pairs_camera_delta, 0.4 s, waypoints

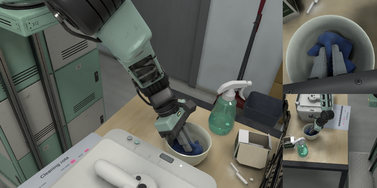R 135 146 710, 49 83 27, -52 52 -68, 10. Camera 606, 1 -79 -61

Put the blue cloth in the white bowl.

position x=+1 y=+0 z=+0 grip=+49
